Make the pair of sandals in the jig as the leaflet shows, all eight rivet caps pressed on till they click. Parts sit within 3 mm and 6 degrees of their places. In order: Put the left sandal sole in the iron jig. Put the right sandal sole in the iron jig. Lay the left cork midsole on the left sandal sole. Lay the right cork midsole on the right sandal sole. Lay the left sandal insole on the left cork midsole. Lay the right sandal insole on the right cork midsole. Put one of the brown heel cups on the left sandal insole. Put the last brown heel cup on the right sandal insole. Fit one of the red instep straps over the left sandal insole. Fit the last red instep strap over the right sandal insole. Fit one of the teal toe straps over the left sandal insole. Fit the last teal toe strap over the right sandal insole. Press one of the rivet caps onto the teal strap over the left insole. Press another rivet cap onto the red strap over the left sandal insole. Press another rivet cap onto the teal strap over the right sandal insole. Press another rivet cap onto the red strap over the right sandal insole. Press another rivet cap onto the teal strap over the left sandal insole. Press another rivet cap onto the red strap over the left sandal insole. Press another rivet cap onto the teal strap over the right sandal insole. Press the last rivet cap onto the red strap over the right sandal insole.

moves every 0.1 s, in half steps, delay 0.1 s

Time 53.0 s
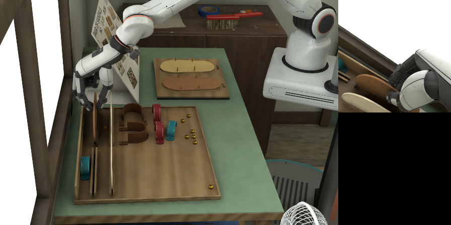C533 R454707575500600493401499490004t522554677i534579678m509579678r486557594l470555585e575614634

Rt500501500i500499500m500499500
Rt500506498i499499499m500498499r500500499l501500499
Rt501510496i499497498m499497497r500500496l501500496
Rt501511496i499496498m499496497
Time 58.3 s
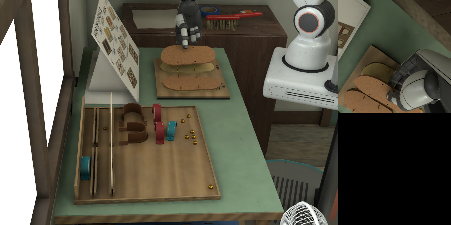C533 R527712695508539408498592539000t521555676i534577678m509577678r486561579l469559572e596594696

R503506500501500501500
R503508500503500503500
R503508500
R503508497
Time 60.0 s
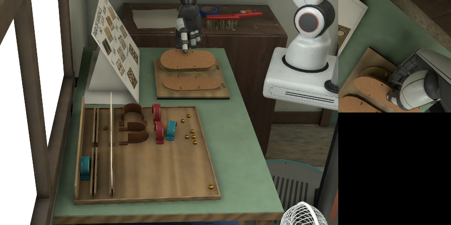C533 R527717695506541409498591541001t521555677i534576678m509577678r486561579l469559572e595595696

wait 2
Rt500505499i499498499m500497499
Rt500499500i500500501m500499500
Ri500501500m500501500
R501500499t500498500i500501500m500502500
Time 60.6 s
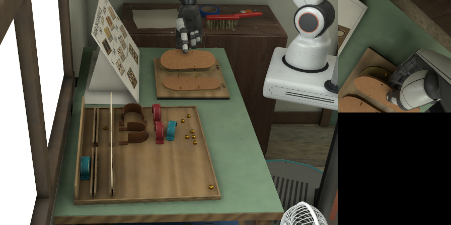C533 R527717696506541409498591541003t521553677i534577679m509578679r486561579l469559572e595595696

Ri500502499m500503499
Rt500497500i500503500m500503500
Rt500496500i500506500m500505500r500497504l501498504
Rr500496505l500498504
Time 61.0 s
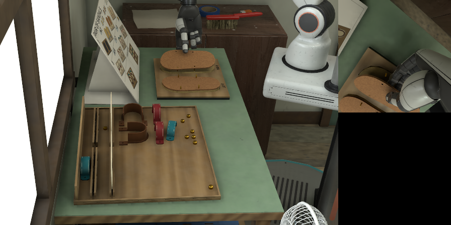C533 R527717695506541409498591541008t521551677i534580678m509581678r486561580l469559572e595595696

Rr500497509l501497508
Rr500499507l500499505
Rr500499505l500500504
Rr500500503l501500502
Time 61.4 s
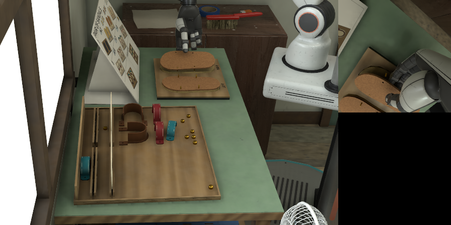C533 R527717695506541409498591541014t521549677i534584678m509584678r486557589l469556580e595595696

Rr500500503l501500502
Rr500500503l501500502
R503498500503498500500l500500502
R501498499510498501500l500499502
R501496499517500502500
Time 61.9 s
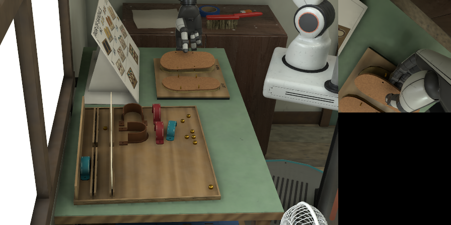C533 R527717696507542410498591542014t521549677i534584678m509584678r486557593l470556583e595595696

R501496499523502502500
R501498501524500501500
R501500501526500502500
R502502504524500504500
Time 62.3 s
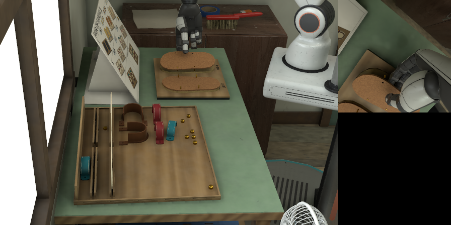C533 R527718696506555417497583555014t521548677i534584678m509584678r486557594l469555585e599591691

R503500506523500502500
R503500511521500501500
R500500514518500501500
R500500514518500501500
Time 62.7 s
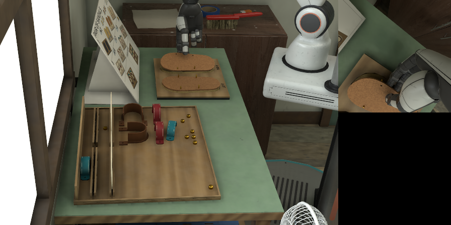C533 R527719698505568427495573568014t521548677i534584678m509584678r486557594l469555585e603587686

R502500507524500501500
R503500500528500502500
R501502499526500502500
R501504499518500501500
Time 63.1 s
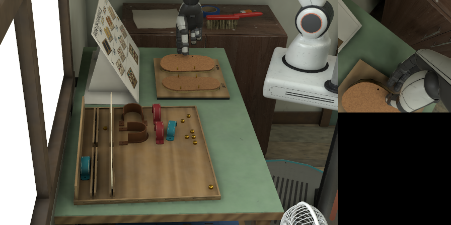C533 R527720701504581442495558581014t521548677i534584678m509584678r486557594l469555585e606585680

hold
hold
hold
R501476496t500499500i500501500m500501500
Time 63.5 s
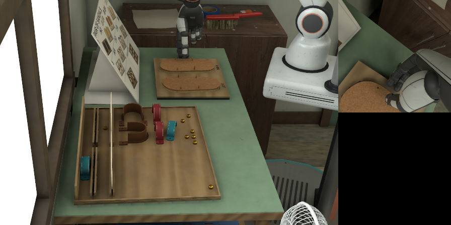C533 R526721701503584446495554584015t521548677i534584678m509584678r486557594l469555585e607585679

R498454484500498500500t500497500i500503500m500503500
R486442454501496501500
R477448420503492500500
R469458396504486501500
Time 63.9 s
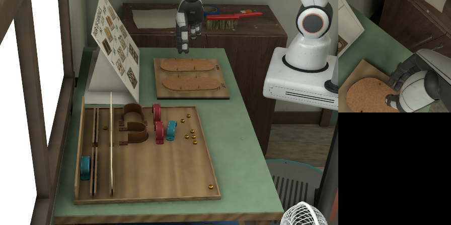C533 R525713697503585447493553584019t521546677i534587678m509587678r486557594l469555585e611583676

R465468383504480501500
R463476379506474503500
R463480376509468505500
R464482375509466508500
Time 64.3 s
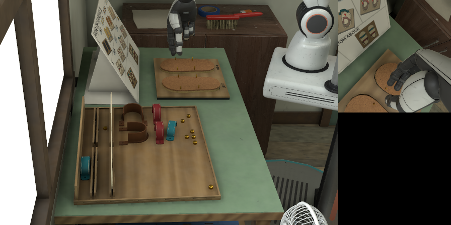C533 R518706673509588453481548585020t521545677i534587678m509587678r486557594l469555585e612582669

R463482376507464510500
R463484376506464508500
R464484378506462508500
R466484379506462511500
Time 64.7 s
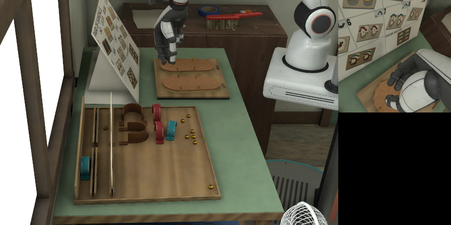C533 R510702646516592463456540581020t521545677i534587678m509587678r486557594l469555585e609583662

R466482379505464513500
R464482378505464513500
R464482378503464514500
R466484379503464514500
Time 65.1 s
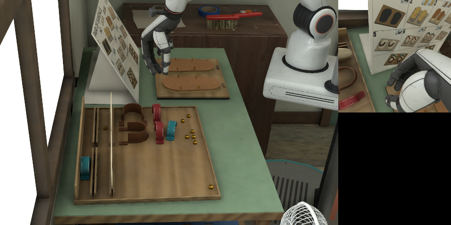C533 R502699620518595474433531567020t521545677i534587678m509587678r486557594l469555585e604586653

R467484381500464514500
R466484379500462514500
R466482382500464514500
R466482379499464516500
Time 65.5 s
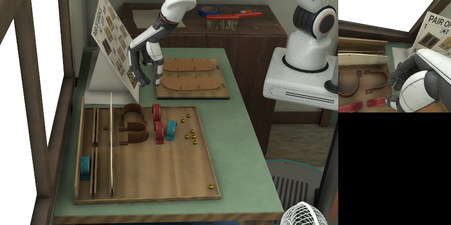C533 R495695594515597482415522547020t521545677i534587678m509587678r486557594l469555585e599590644

R463484379498462517500
R465484381496462516500
R465484381496464516500
R466484382495466514500
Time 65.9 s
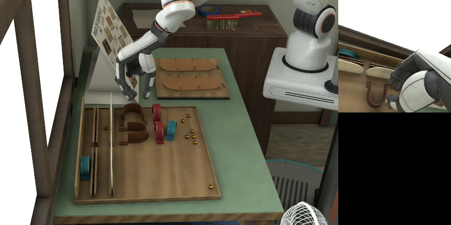C533 R487692568509599486403512522020t521545677i534587678m509587678r486557594l469555585e594598634

R466484382495468514500
R463488382493472513500
R465494386493478510500
R469504405493486507500
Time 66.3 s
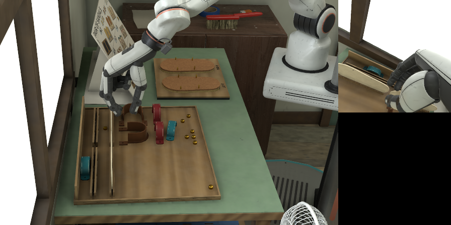C533 R479689542504599487400504498020t521545677i534587678m509587678r486557594l469555585e587610623

R476512424494494506500
R479518441496496504500
R486528459
R492536482
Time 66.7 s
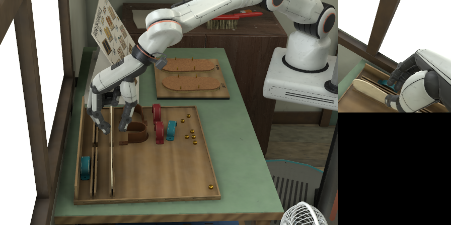C533 R474691523502599486400501490020t521545677i534587678m509587678r486557594l469555585e580629612

R497524494
hold
hold
hold
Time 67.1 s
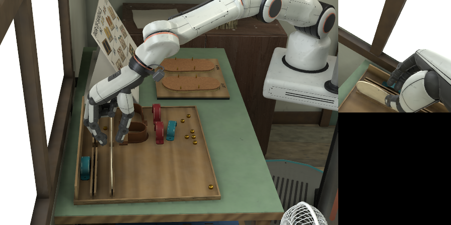C533 R472697520502599485400500490020t521545677i534587678m509587678r486557594l469555585e579634610

hold
hold
R503498506
hold
hold
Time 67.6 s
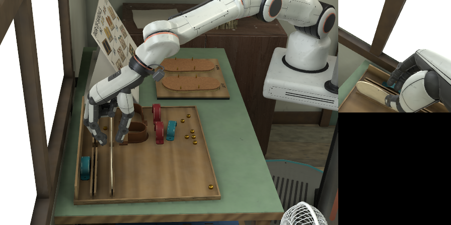C533 R472697521502599485400500490020t521545677i534587678m509587678r486557594l469555585e579633611

hold
R503514503t500503499i500499499m500499499
R503530503500500503500i500497500m500497500
R503538503
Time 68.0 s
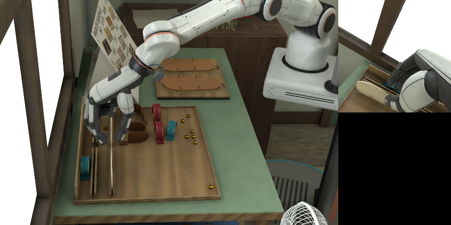C533 R472699521501599485400500490018t521547677i534586678m509587678r486557594l469555585e579633611

R503530503
R503524503
R501516501
R501508501
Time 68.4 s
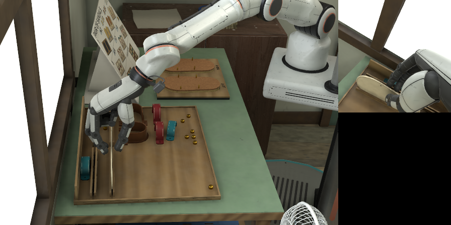C533 R472706521501599485400499490015t521548676i534584678m509584678r486557594l469555585e579633610

hold
R503498503
Rt500502500i500496499m500496499
Rt500504500i500494499m500494499
Ri500494500m500495500
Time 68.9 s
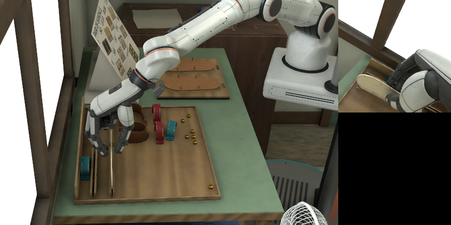C533 R472707521500599485400499490013t521549676i534583678m509583678r486557594l469555585e579634610

Rt500504500i500496500m500496500
Rt500504500i500496500m500496500
Rt500504500i500495500m500495500
Rt500502500
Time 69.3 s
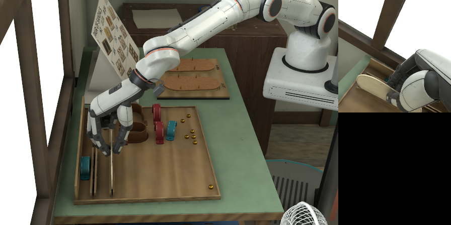C533 R472707521500599485400499490002t521553676i534577678m509577678r486557594l469555585e579634610

Rt501503499i499500499m500500499l501500499
Rt501508497i499499498m500499498r500501497l501501497
Rt501511496i499498498m500497497r500500496l501501496
Rt501508497i499496499r500500496l501501496
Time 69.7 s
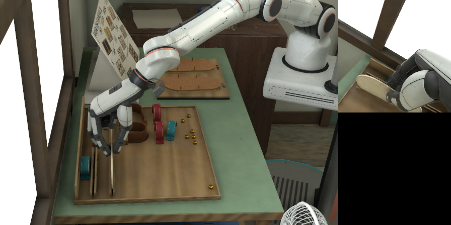C533 R472707521500599485400499490000t521555676i534576678m509576678r486557593l470556583e579634610

Rm499495498r500500496l501501496
Rr500500496l501501497
Rt501508498r500501496l500501497
Rm500496499r499501496l500500497
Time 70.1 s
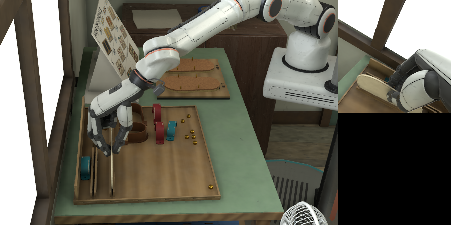C533 R472707521500599485400499490000t521555676i534575678m508575677r486557587l470557578e579634610

R504494501r499501496l500501497
R504480501
R503462503m500496498r500501497l500501497
R506442514
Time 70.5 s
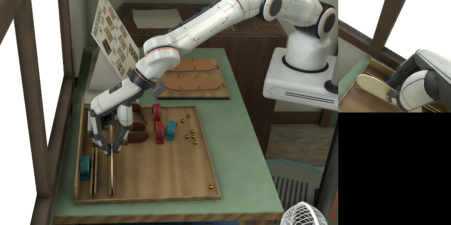C533 R472704521500599485400499490000t521555676i534575678m509575678r486558582l469559574e579632611

R513434529r500502498l500501498
R525442557500506494500
R536460581501510490500
R542476601502518486500r499502499
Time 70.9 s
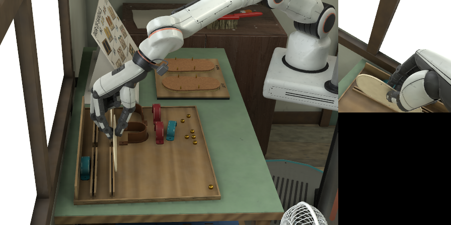C533 R476693530502599484400501493000t521555676i534575678m509575678r486560580l469560572e584616618

R545488609501528479500
R545498618501538470500
R545504621499544466500
R547506622498546465500
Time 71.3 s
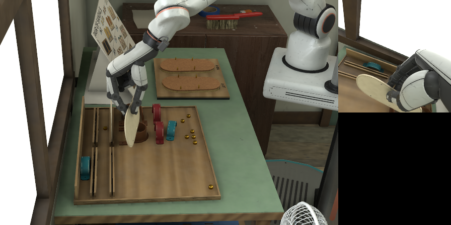C533 R485691553514597481403517516000t521555676i534575678m509575678r485561579l469560572e590603630

R548508623495546465500
R547508625492546465500
R547508625489546465500
R550508625485546466500
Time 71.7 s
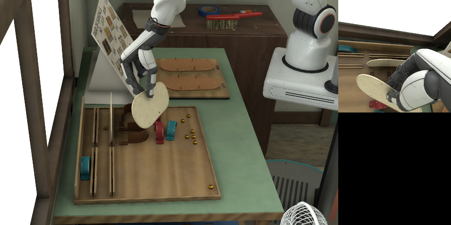C533 R494693575526591469417538542000t521555676i534575678m509575678r485561579l469560572e593596639

R551510626484546468500
R553510627481546471500
R553510627478546474500
R554510626475546477500
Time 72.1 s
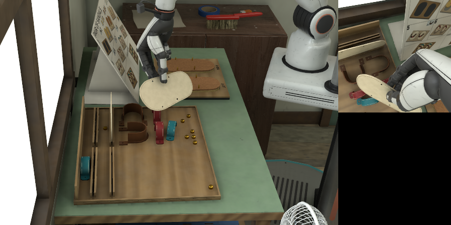C533 R505694601530579447446560559000t521555676i534575678m509575678r485561579l469560572e599589652

R555510625474546478500
R555512625473544479500
R557514626473544482500
R558518624474540486500
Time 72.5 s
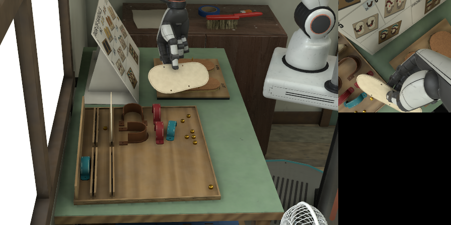C533 R516696626519561423477579557000t521555676i534575678m509575678r485561579l469560572e608583665

R557522620479532491500
R549536605486522495500
R539548587491514497500
R525554557
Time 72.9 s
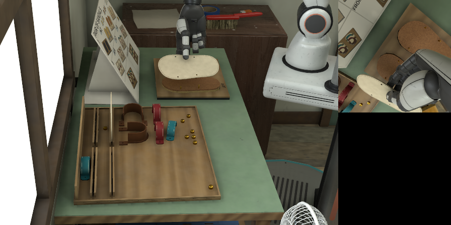C533 R527702653500546411496589546000t521555676i534575678m509575678r485561579l469560572e613582675

R512548525
R504532504
hold
R501500501
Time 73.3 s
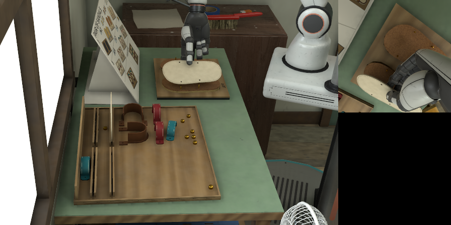C533 R529711658500545411497589545000t521555676i534575678m509575678r485561579l469560572e608584677

hold
hold
hold
hold
hold
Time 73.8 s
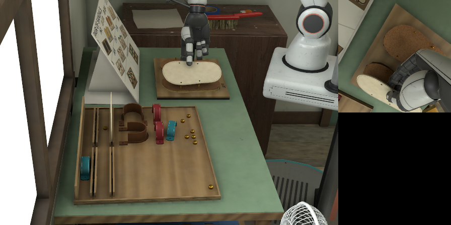C533 R530711658500545411497589545000t521555676i534575678m509575678r485561579l469560572e609583677

R501498499
hold
R501500499t500508498
hold
hold
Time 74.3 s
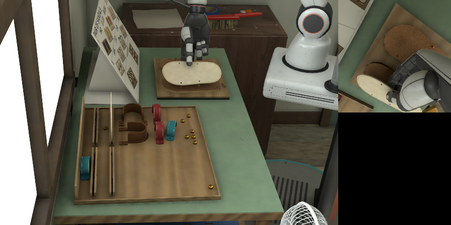C533 R529711658500546411497589546000t521555676i534575678m509575678r485561579l469560572e609583677

R501504501499500501500
R501510501499498504500
R503512500
R503510500
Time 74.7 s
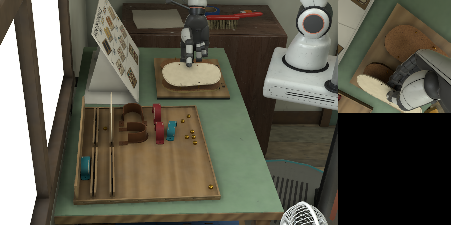C533 R529713658500545411495589545000t521555676i534576678m509575678r485561579l469560572e608584677

R500508500
R500506500
R501504501
hold
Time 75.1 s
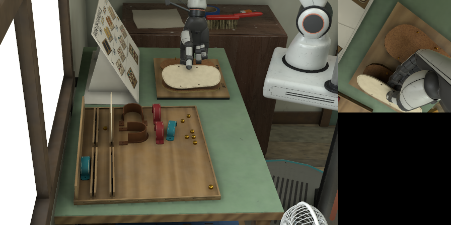C533 R529715658500545411495589545000t521555676i534576678m509575678r485561579l469560572e606584678

R503500503
R503500503
R503500503
R500500503
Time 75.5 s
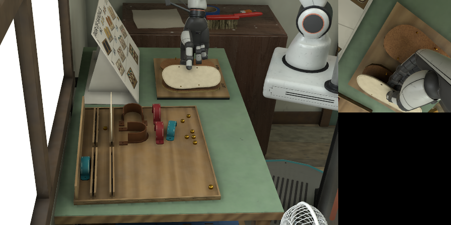C533 R529715658500545411495589545000t521555676i534576678m509575678r485561579l469560572e606585678

hold
R501500501
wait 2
Rt500506498i499498499m499497498
Rt500502499i500499499m500499499
Rt500499500i500501500m500501500
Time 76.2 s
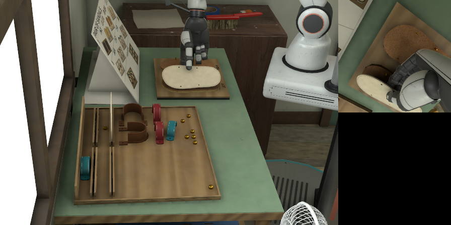C533 R529715658500545411495589545000t521555676i534576678m509576678r485561579l469560572e606585678

R501500501t500499500i500501500
Rt500498500i500502500m500502500
Rt500497500i500502500m500502500
Rt500494500i500506500m500507500r500499502l500499502
Rt500496500
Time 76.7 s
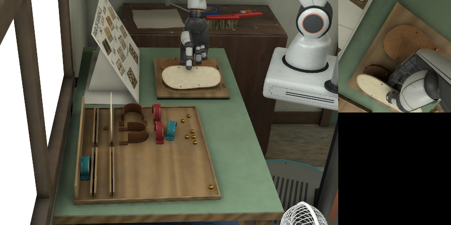C533 R529716659500545411495589545004t521553676i534578678m509578678r485561579l469560572e606585678

Ri500504500r500497508l501497507
Rr500498505l502496506
Rm500503500r501496506l501498507
R503500500500500500500r500498505l501499505
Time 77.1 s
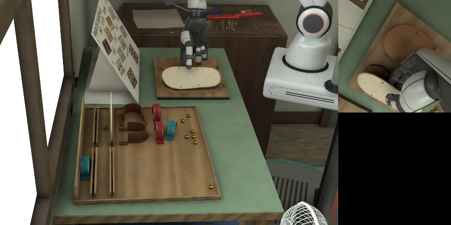C533 R529715658499545411495589545013t521549676i534584678m509582678r486558586l469556578e606585678

Rm500503501l500501504
R503502500506500500500m500504501r500500503l501500503
R501502501513500501500r500501502
R501502501517500502500r500501502
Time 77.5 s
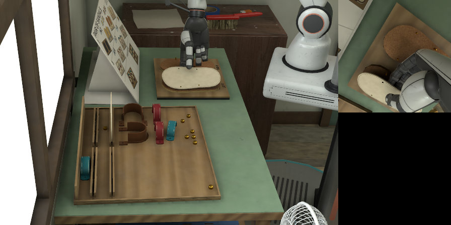C533 R529716659499547412495588547014t521549676i534584678m509583678r486556591l470556584e606584677

R503502503518500504500m500502501
R503502503520500502500
R502504504521500501500m500499500
R500504508521500501500m500498499
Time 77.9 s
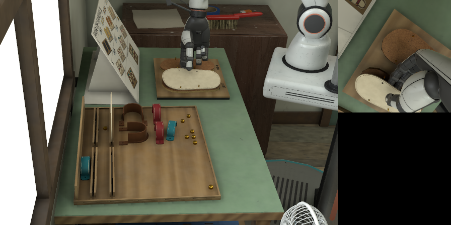C533 R529717660498560420494580560016t521549676i534584678m509587679r486557593l470555585e611582673

R500502511518500501500
R500502514516500501500m500499500
R500500517514500502500
R500498511
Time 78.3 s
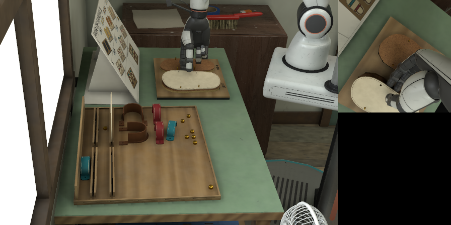C533 R529719662498569428494572569015t521548676i534584678m509585678r486557593l470555585e613582672

R502500504503500500500
hold
hold
R498476496t500497500i500503500m500504500
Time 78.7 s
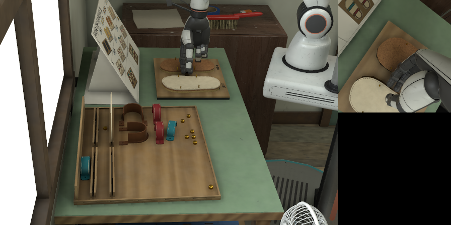C533 R529719664497572431493569572014t521548676i534584678m509583678r486557593l470555585e614581672

R491452486501496501500m500505500
R468438458504486504500m500503500
R449440429509474505500
R433450408514458508500m500499500
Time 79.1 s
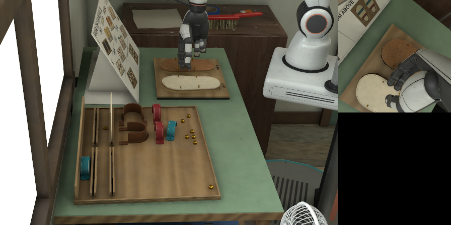C533 R524709658500574433487567573020t521546676i534587678m509588678r486557593l470555585e617580669

R427458400517444514500
R427468400520438516500
R427470397522436518500
R430472394520436519500
